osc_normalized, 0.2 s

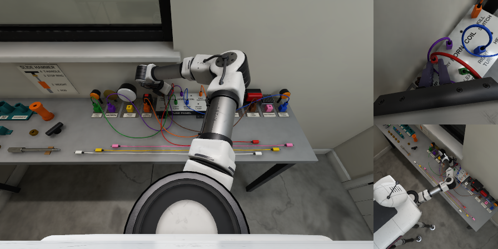R 856 88 879, 45 -37 -81, -64 -77 0, 13. Base. Head 0 55. Camera 242 0 1449, 57 0 -82, 0 -100 0

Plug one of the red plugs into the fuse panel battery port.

[0.000, 0.006, -0.032, 0.000, 0.000, 0.000, 1.00, 0.000, 0.000, 0.000, 0.000, 0.000]
